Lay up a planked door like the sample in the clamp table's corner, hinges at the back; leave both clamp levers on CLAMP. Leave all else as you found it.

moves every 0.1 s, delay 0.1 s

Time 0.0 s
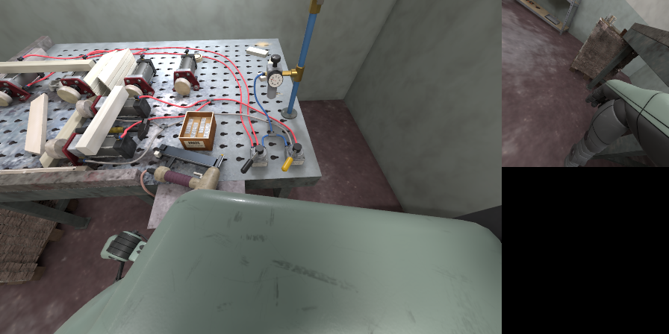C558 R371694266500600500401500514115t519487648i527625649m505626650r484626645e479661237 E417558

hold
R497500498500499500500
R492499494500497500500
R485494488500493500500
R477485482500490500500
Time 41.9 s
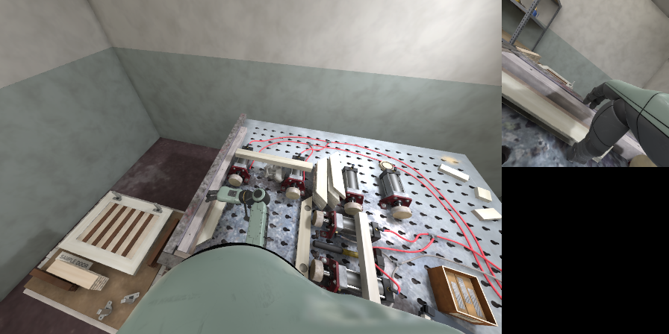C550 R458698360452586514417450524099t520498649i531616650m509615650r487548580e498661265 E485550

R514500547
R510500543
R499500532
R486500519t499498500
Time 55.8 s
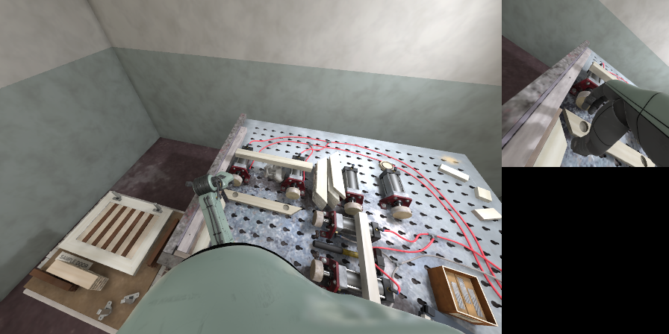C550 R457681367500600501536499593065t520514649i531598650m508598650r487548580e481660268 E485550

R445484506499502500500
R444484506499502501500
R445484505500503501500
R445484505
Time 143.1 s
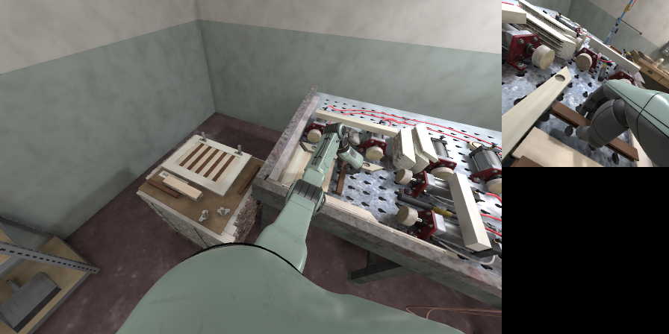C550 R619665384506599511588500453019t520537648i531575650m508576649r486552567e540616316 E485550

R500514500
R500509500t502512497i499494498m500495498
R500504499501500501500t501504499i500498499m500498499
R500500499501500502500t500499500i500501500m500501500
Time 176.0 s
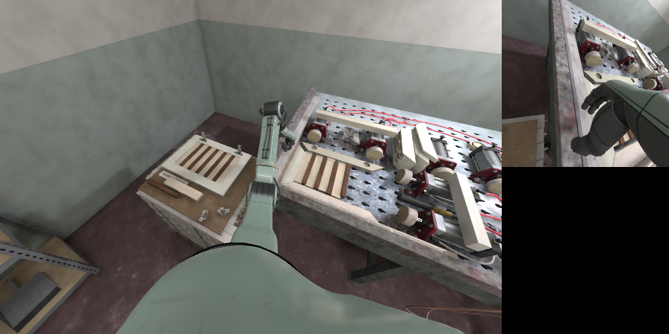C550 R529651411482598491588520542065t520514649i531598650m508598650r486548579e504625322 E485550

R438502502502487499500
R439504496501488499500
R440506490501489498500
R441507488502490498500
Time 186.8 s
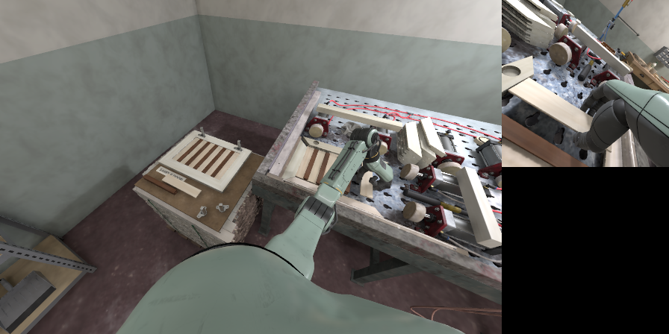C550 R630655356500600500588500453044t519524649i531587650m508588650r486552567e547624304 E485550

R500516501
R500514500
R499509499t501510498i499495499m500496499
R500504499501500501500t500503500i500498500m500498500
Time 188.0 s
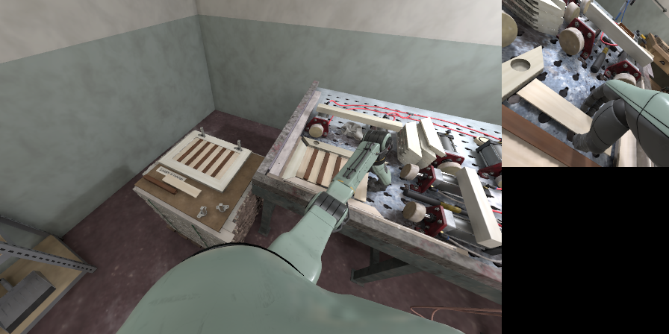C550 R632659362476596513585527455057t519518649i530593650m508594650r486551569e559609305 E485550

R494497514503500504500i500509500r500498507
R489499512i500504500r500500505
R487500509r500500504
R487500506i500499500
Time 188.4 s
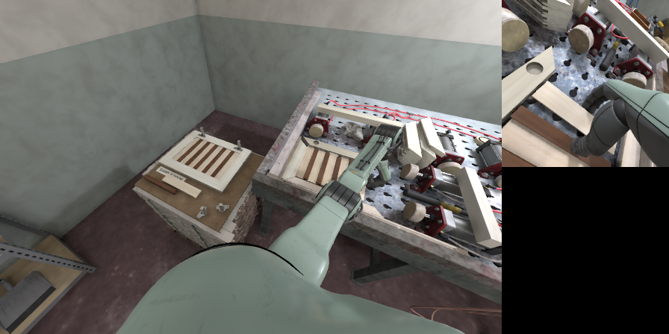C550 R630658367470594516583534456071t519512649i530603650m508601650r486548578e559606308 E485550

R489500505
R492499504i500498500
R495499503
R497500501m501500500
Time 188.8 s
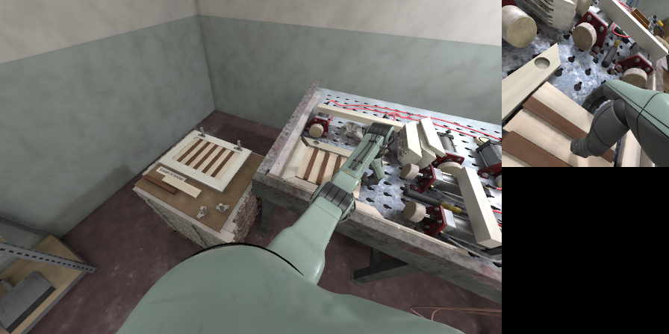C550 R625658369470594516583534456071t519511649i530602650m508601650r486548580e557608308 E485550

hold
Ri500498500
Rm500498500
R500499500
R502493499
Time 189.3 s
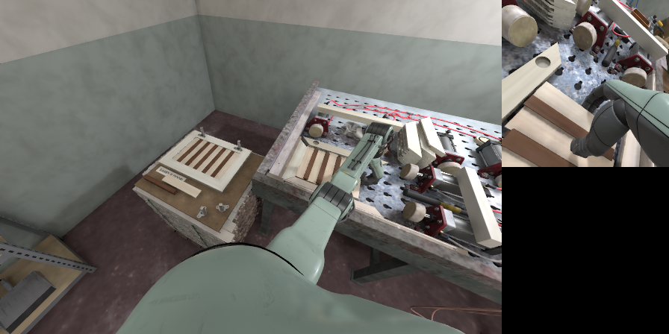C550 R625658370470594516583534456072t519511649i531602650m509602650r486548580e556609308 E485550

R502485500t500501500i500499500m500499500
R492475506500498500500t500505500i500501500m500501500
R478470513500495499500t500508500
R461478524500493498500t500510500
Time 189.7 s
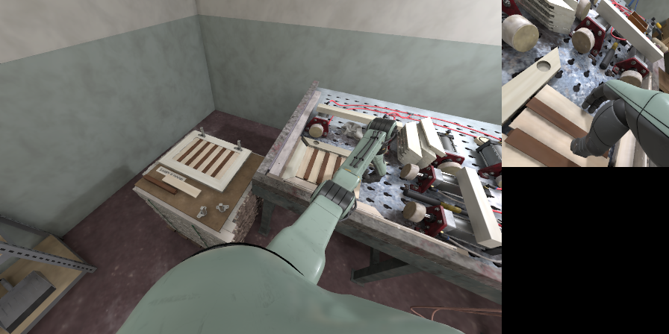C550 R623650371470594516584534458068t519514649i531601650m509601650r486548580e555607310 E485550

R449490532499491498500t500511500
R444496536499490498500t501500500i500498500m500497500
R444496536500489498500t501502499i500494500m500494499r500500498
R444496535500489498500t500499500i500498500m500497500r500500501
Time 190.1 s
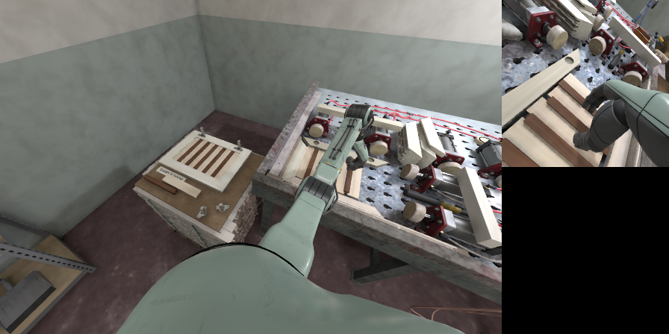C550 R601645385472595511590530470059t520522649i531601650m509600650r486548580e542612317 E485550

R444496535500490498500t500502500i500496500m500496500r500500501
R444496535500490498500t500502500i500494500m500494500
R444495535501489498500t500503500i500491500m500491500
R444495535501489498500i500495500m500495500
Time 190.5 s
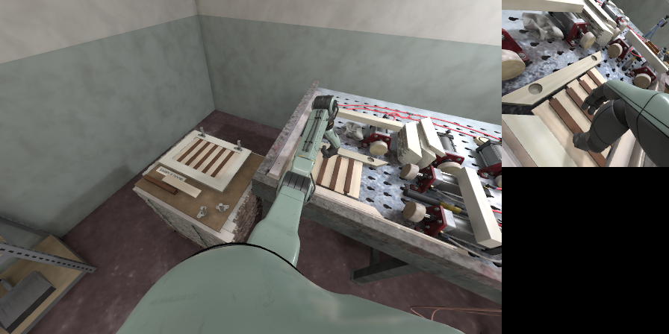C550 R576643401474596507595527485050t520524649i531594650m508593650r486548580e528611325 E485550

R444496535501490498500t500502500i500495500m500495500
R444496534501490498500t499500500i500498500m500499500
R443496532501490498500t500505499i500496499m500497499r500500498
R441498527501490498500t500501500i500497500m500498500r500500499
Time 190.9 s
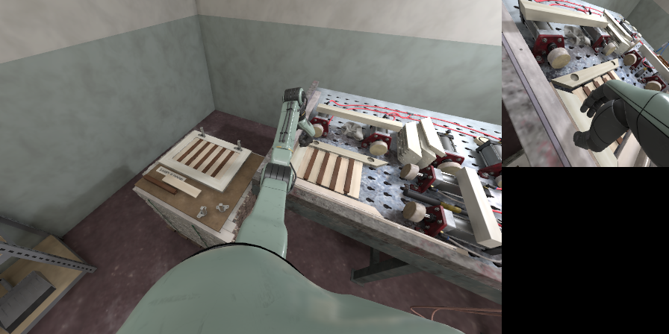C550 R551641417477597503597523501043t519526649i531588650m508588650r486548580e514607332 E485550

R439499522502490498500t500502500i500498500
R437500515502490499500t500498501m500500501r500500501
R436503510501490499500t500499500m500499500
R436505504501490498500t500499500
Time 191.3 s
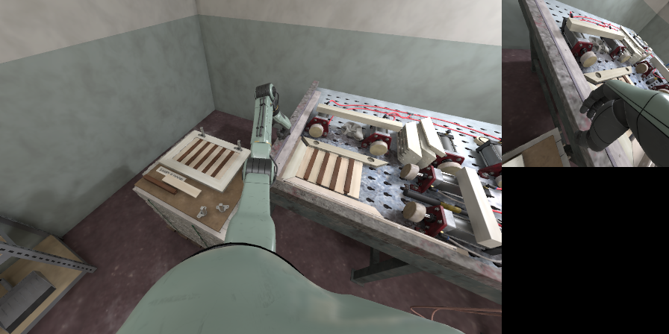C550 R527641425479598502597520515039t520528649i530586650m508586650r486548579e503606334 E485550

R435507499502489498500
R435509496502490498500
R435510495502490499500
R435511494501490499500
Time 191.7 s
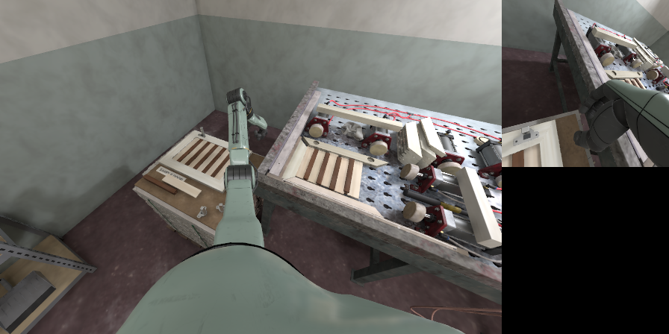C550 R495645425483599501593516532040t519527649i530586650m508585650r486548580e484614330 E485550

R436510493501490499500
R436510494502490499500
R435510494502490499500
R435510494501490499500
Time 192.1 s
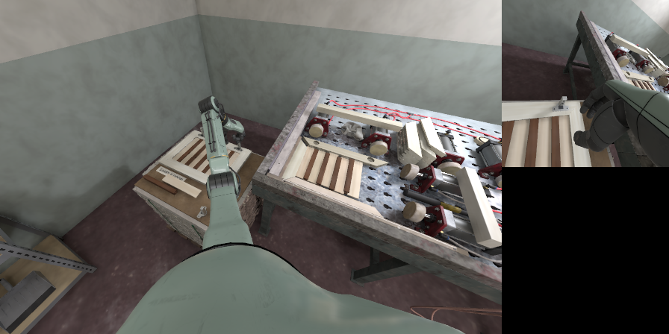C550 R466649423485599501588513546040t519527649i530586650m508585650r486548580e470616325 E485550

R436510493502490499500
R436510492502490499500
R437510489502490499500
R439509483502490499500
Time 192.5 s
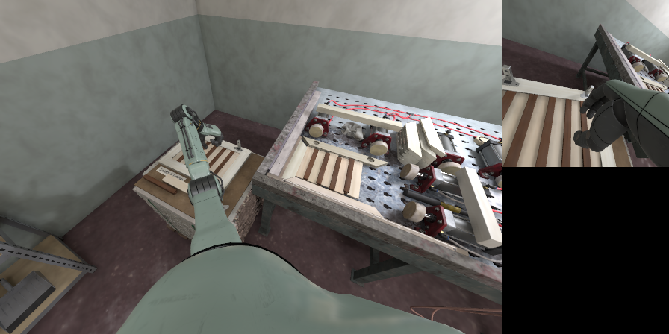C550 R441654420487599501581510558040t519527649i530586650m508585650r486548580e459615322 E485550

R441510476502489500500
R443510471503490500500
R444510469503490500500
R444511467502490499500
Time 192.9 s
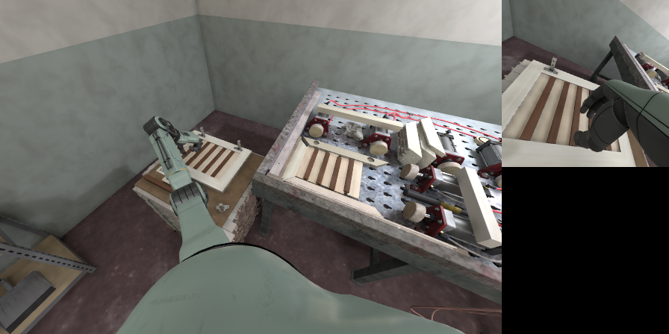C550 R411659409489599503569506572040t519527649i530586650m508585650r486548580e445619311 E485550

R444510467502490499500
R444510467502490500500
R446510468502490500500
R448510469502491500500
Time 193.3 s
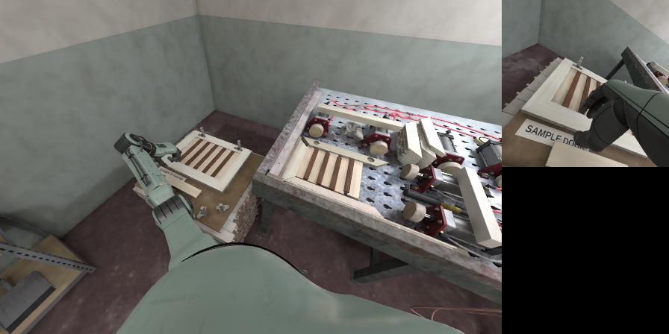C550 R386663395490599505557502582040t519527649i530586650m508585650r486548580e435620302 E485550

R453508472501492500500
R466506480501493500500
R479503488501495501500
R491501495
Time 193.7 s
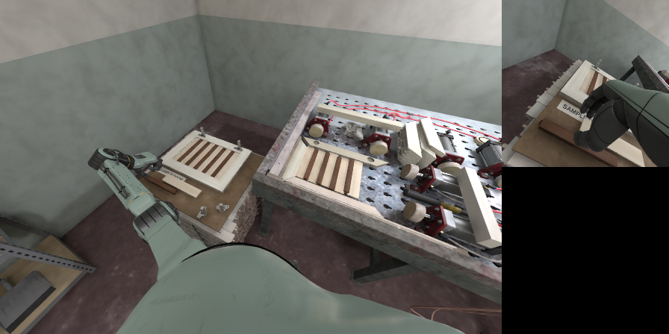C550 R368667384490599506548500588040t519527649i530586650m508585650r486548580e429618297 E485550

hold
R500500500
hold
hold
R500505500
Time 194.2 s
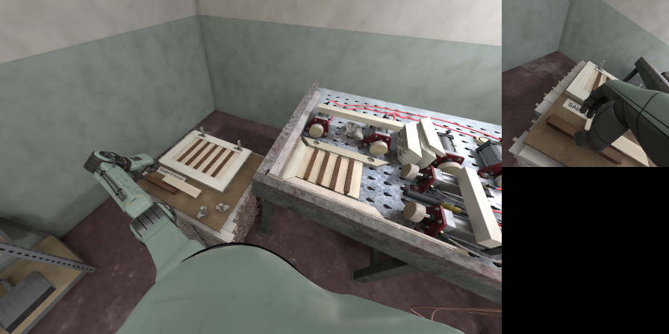C550 R366667383489599506547500588040t519527649i530586650m508585650r486548580e428618296 E485550

R501511500
R501519500
R500524500
R500524499
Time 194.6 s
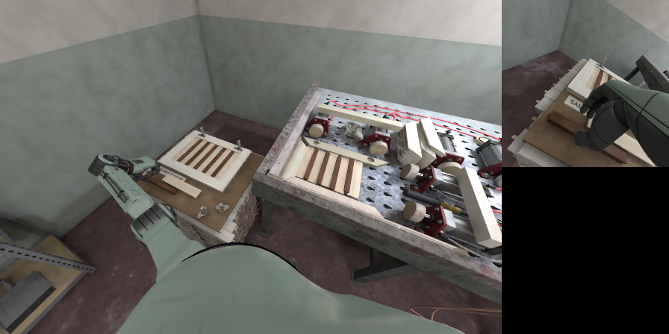C550 R366675383489599506547500588040t519527649i530586650m508585650r486548580e428618296 E485550

R500521499t500501500i500499500m500499500
R501517500t500505500i500495500m500496500
R501512500m500496500
R500506500t500504500i500495500m500496500
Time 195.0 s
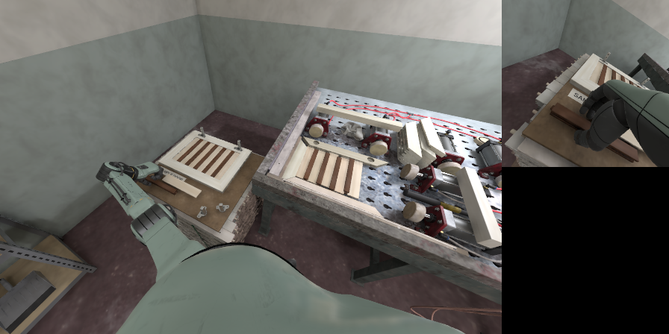C550 R366682383489599506547500588032t520531649i531582650m508582650r486548580e428618296 E485550

Rt500499500i501500500m499500500
Rt500504499i500498499m500498499r500500499
Rt500501500i500499500m500499500r501500500
Rt500504500i500496500m500496500r500500501
Rm500497501r500500501
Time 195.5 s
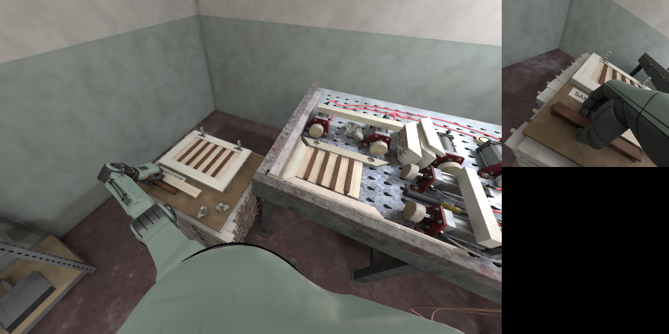C550 R366683383489599506547500588027t520533648i531579650m508580649r487548579e428618296 E485550

Rt500504500i500496500m500496500
Rt500503500i500496500m500496500
Rt500499500i500501500m500495500
Rt500505499i499498499m500498499r500500499
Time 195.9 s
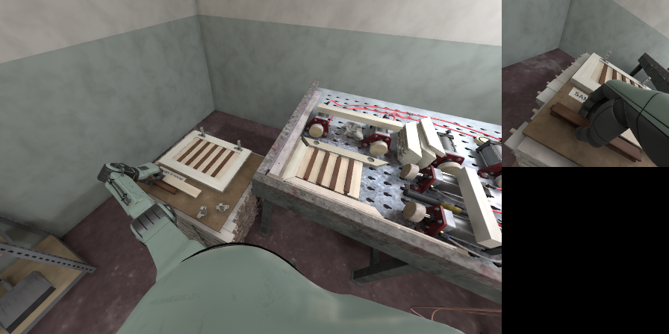C550 R366683383489599506547500588021t520535649i531575650m508576650r487548580e428618296 E485550

Rt501513497i499495499m500496498r500500496
Rt502519495i499492498m500494497
Rt501517495r500500496
Rt501517495i499491497m499491497r500500497
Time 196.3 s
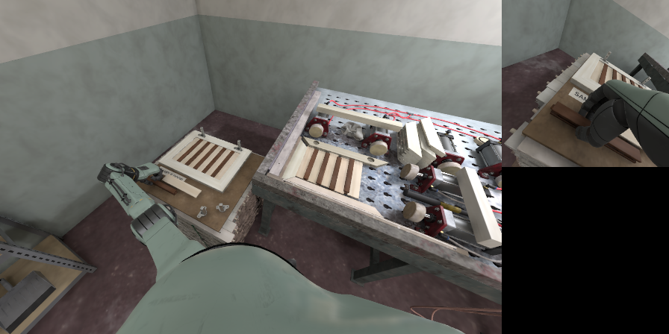C550 R366683383489599506547500588019t520537648i531575650m509575650r487548576e428618296 E485550

Rr500500497
Rr500500497
R500498500r500501497
R500489501
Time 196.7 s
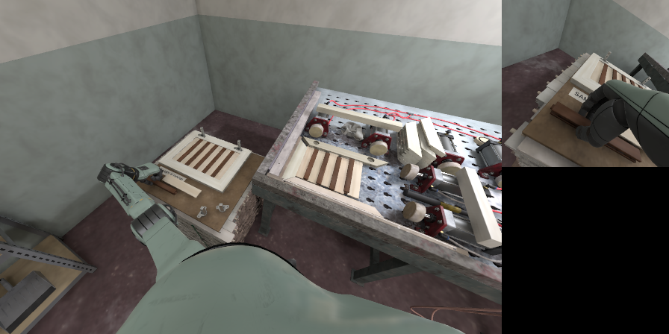C550 R366683383489599506547500588019t520537648i531575650m508575650r487548573e428618296 E485550

R502479502500501500500r500501497
R507471506500502500500
R514468511500503500500
R529470522500505500500r500501498
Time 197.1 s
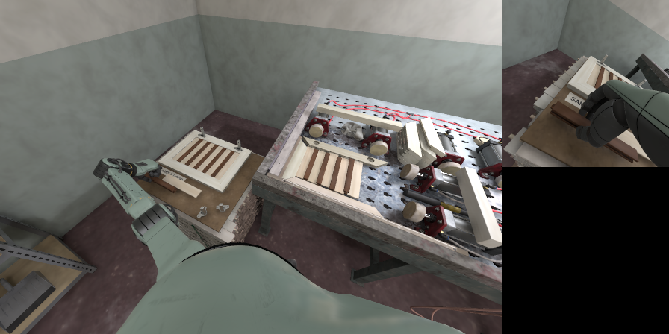C550 R368673385489599506549500587019t520537648i531575650m508575650r487550569e430619297 E485550

R544476531500507499500
R554481536499509499500
R559483537499511500500
R561484538500511500500
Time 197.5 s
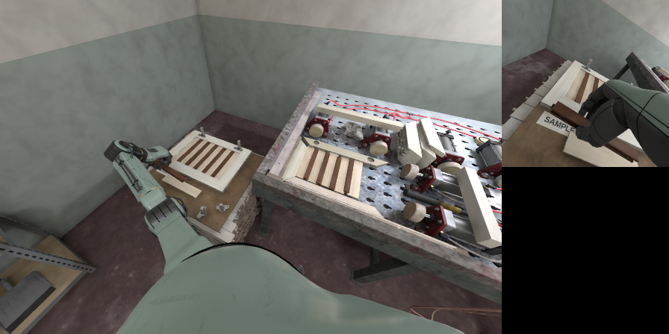C550 R389663398490599507559500581019t520537648i531575650m508575650r487551567e439619306 E485550

R562484537500510499500
R562483537500511499500
R562484536501511500500
R563484533501511500500
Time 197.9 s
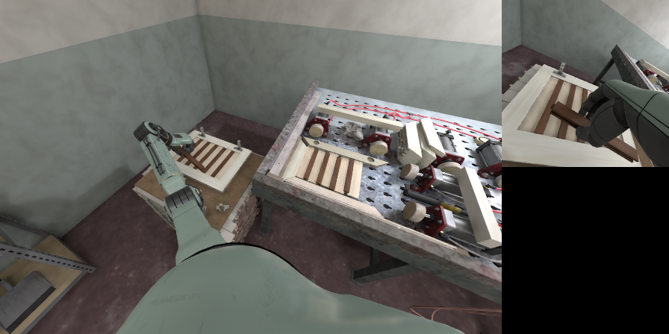C550 R417655415491599508571500570019t520537648i531575650m508575650r487551567e450617316 E485550

R565483528500511499500
R568483521500511499500
R570483516500510500500
R570484512500510500500
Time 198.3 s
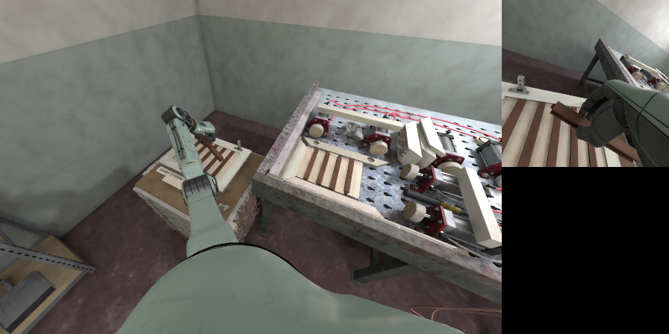C550 R443649425492599510581500559019t520537648i531575650m508575650r487551567e459614322 E485550

R570483512500511499500
R570484512500511499500
R571484512500511499500
R571484511500510499500
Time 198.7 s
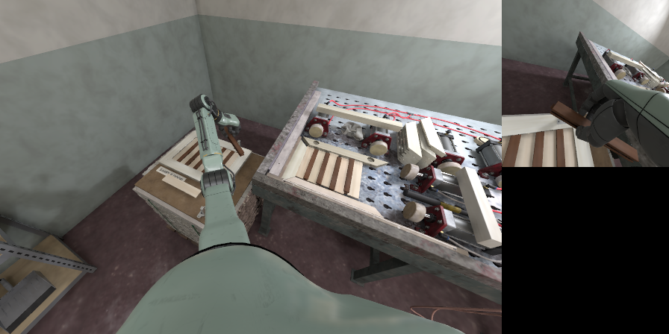C550 R478641431494599511590501543019t520537648i531575650m508575650r487551567e476612329 E485550

R571483511500510499500
R572487507500511500500
R572491502500511500500
R573496496500511499500
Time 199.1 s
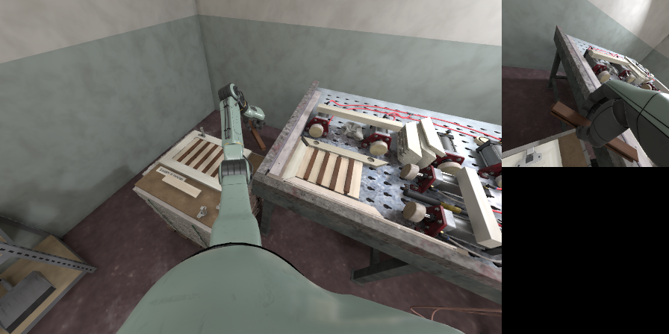C550 R510635435496599511596501528019t520537648i531575650m508575650r487551567e491605335 E485550

R573499491501511499500
R571502486501511499500
R571503483500510499500
R570503480500510500500
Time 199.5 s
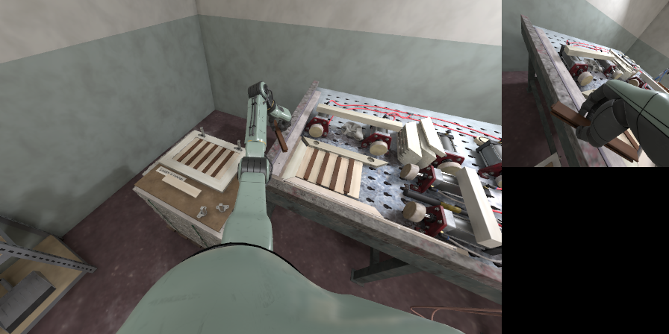C550 R539635431498599512599500513019t520537648i531575650m508575650r487551567e503605334 E485550

R570504478500511500500
R570504476500511499500
R568504475500511499500
R566504470500511500500
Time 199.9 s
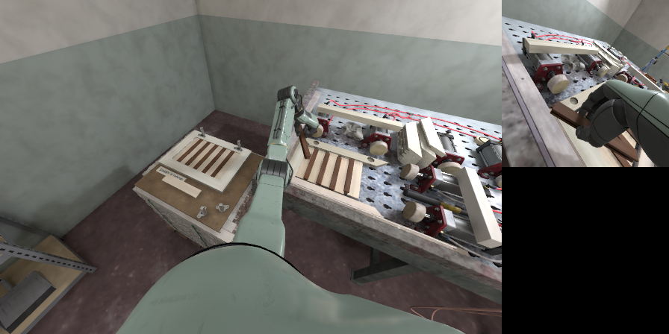C550 R574637420500599513600500495019t520537648i531575650m508575650r487551567e522606330 E485550

R563504465500510500500
R561504460499510499500
R560504458499511499500
R560504458500511499500
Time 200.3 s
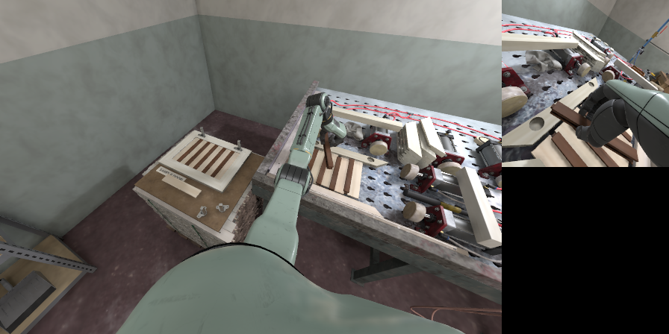C550 R602639403502599512598500479019t520537648i531575650m508575650r487551567e536607324 E485550

R560504458500511499500
R560504457500511500500
R558505457500510500500
R552511459500509499500
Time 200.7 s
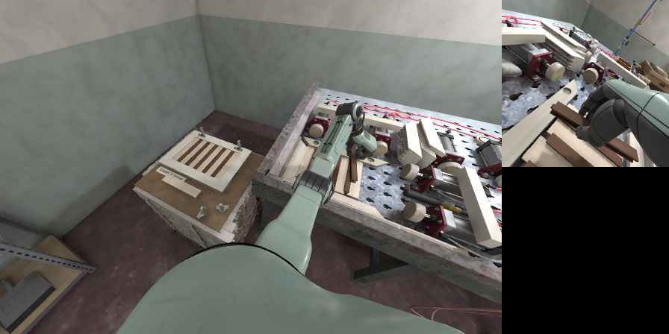C550 R629641384504599512593501463019t520537648i531575650m508575650r487551567e550605316 E485550

R544517463499508499500
R527521475499506499500
R512520488500503499500
R503512497
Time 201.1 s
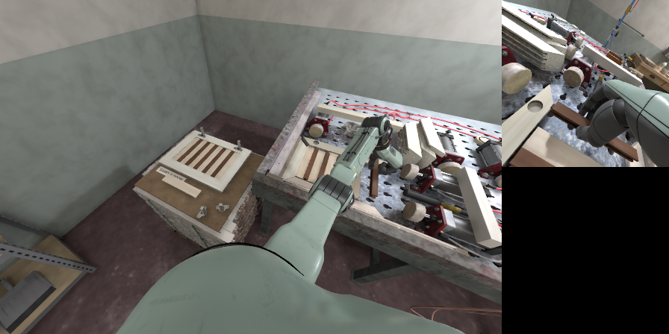C550 R645649370505599511589500453019t520537648i531575650m508575650r487551567e556605311 E485550

R500503499
hold
hold
hold
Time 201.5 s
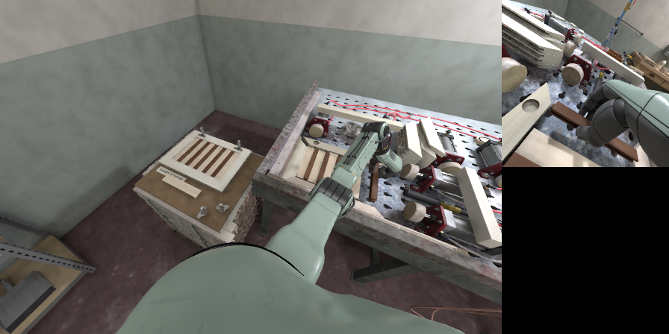C550 R646651369506599511588500453019t520537648i531575650m508575650r487551567e556606310 E485550

R499505501
R499511501
R499516500
R499518500
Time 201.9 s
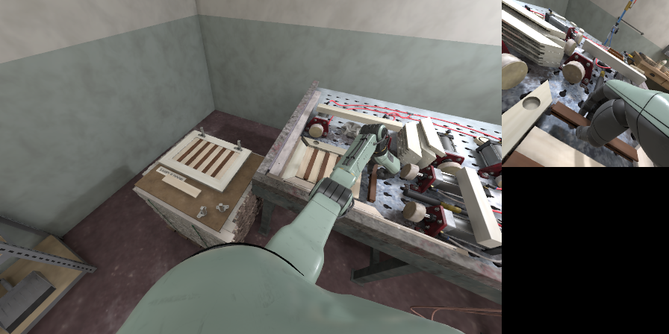C550 R646655370506599511588500453019t520537648i531575650m508575650r487551567e556606310 E485550

R499514500
R500508500t502513497i499494499m500493497r500501500
R500504500501500501500t501504499i500498499m500498499
R501501500501500502500t500499500i500500499m500501500r500499500
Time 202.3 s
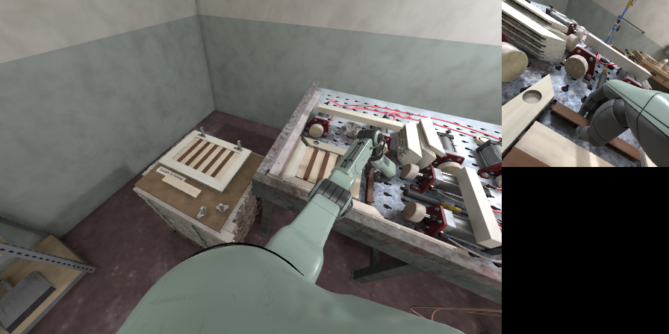C550 R646660370505599511588501453020t520536649i531575650m508575650r487551567e556607310 E485550

R500499500501500503500i500501500r500499500
R498498499502500504500i500501500m500501500
R496497493505500509500t500500499i500501500m500501500
R494496486507500514500t500497500i500503500m500503500
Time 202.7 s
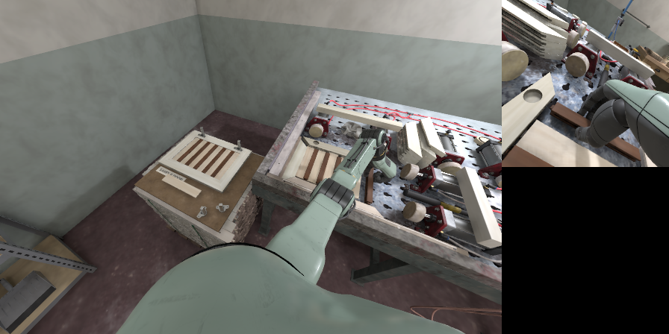C550 R645660369497599515588510453023t520535649i531577650m508577650r487550567e558607308 E485550

R494495483508500517500t500493500i500506500m500508500r500499503
R493496484508500516500t500491500i500510500m500510499r500499506
R488498489506500511500t500490500i500511500m500510499r500499506
R483500496t500493500r500499507
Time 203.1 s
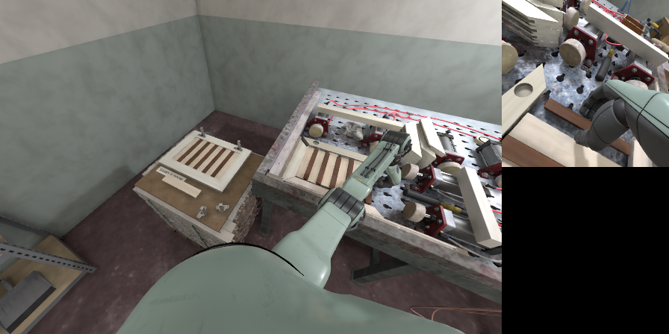C550 R640658363477594527583533456042t520526648i531587650m508587649r487549573e561610302 E485550

R482500503m500503500r500499506
R484501507
R487501507r500500502
R489502505r500500501
